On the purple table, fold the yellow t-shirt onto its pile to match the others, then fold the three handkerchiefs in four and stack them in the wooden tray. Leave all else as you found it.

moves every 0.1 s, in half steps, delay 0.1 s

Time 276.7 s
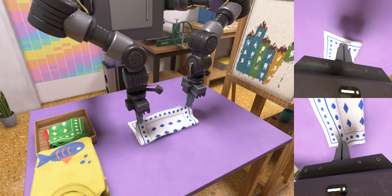C531 R492620399505599514545511411001e439516379 L547620427495599510545511411002e588515454

R482530534506500502500 L483530535506498502500
R483528532506500502500 L482528534506498502500
R485526529505498504500 L484526531505500504500
R489522524503498502500 L488520526503500502500
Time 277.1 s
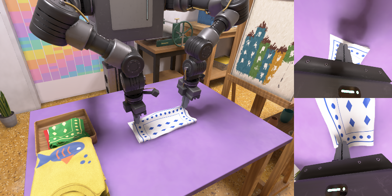C531 R488626406503598518545515412001e438521379 L544626434493599513545515412002e588521454

R493516520 L491516521
R495510514502500501500 L493510515502500501500
R495504506 L497506508
hold
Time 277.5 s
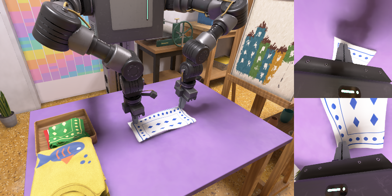C531 R486630410502598519545517412001e439525380 L542630439492599515545517412002e589525455

hold
hold
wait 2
R500500500500500500540 L499500502500500500540
R500500500500500500540 L499500502500500500540
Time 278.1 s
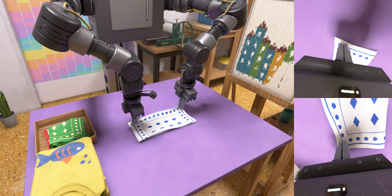C531 R486630410501598520545517412001e439525380 L542630439492599515545517412002e589525455

R500500500500500500540 L500500500500500500540
R502500501500500500529 L500500500500500500527
hold
hold
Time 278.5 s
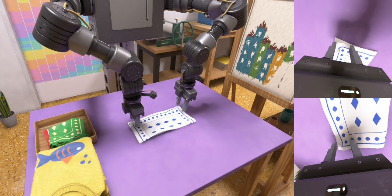C531 R486630410501598520545517412044e439525380 L542630439492599515545517412042e589525455

hold
L500498500
hold
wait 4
R497486500 L502486501
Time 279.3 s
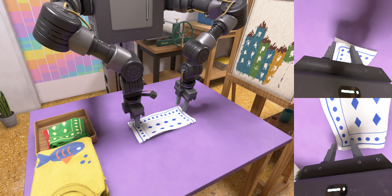C531 R486630410501598520545517412044e439525380 L542630439492599515545517412044e589525455

R496470499 L502472501501500498500
R496458499 L502460501
R496456499500504500500 L502456501500502500500
R496464502498514499500 L504462495500512503500
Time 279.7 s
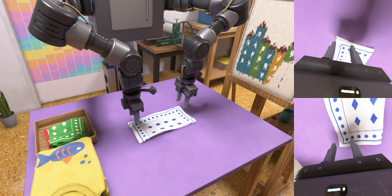C531 R486624410502598520545517412044e438521379 L542624439492599515545517412044e590521455

R499472504494526498500e485480496 L503470490499524504500e496466495
R498480509492532497500e490484497 L503478480499532504500
R500482510491534495500e491490498 L504478472498534503500
R500484513491532495500 L504482465496532505500
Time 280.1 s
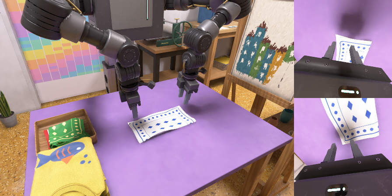C531 R485618411507599515528512405044e434516378 L543618436492598516528518406044e589515455

R501486516491532498500 L506482459498532506500
R502488517491532498500 L507486458498532506500
R505490519490534497500 L507488455496532505500
R505492519491534495500 L504490452496532505500
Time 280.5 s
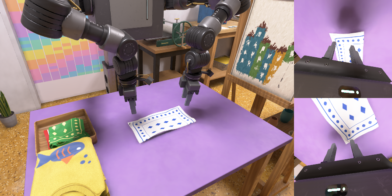C531 R485615414511599506505505400044e435516378 L544615428492598516505516401044e586511452

R504494518492532497500 L503492454496532505500
R505496516492532497500 L499494459498532506500
R508496516491534498500 L496496462498532506500
R510498513491534498500 L493498470496532505500
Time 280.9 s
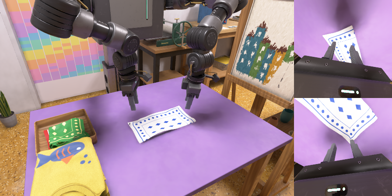C531 R487614418515599497481500402044e440516379 L544613419492598516481514403044e581509449

R513498510492532497500 L489500474496532505500
R515500509495532496500e545496514 L485500476498532506500
R517502511498534496500e545494517 L481502478500532507500
R523504510498534496500 L481504478500532507500
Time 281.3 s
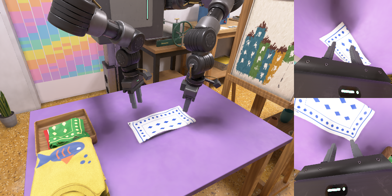C531 R489614420515598489459496409044e450515382 L542613413491598517459512410044e575508446

R526504512498534496500 L477506477501534508500e467516484
R529506512498534496500 L475508476501534508500
R532508514498534496500 L470510477498534509500
R533510516498534496500 L468510476498532509500
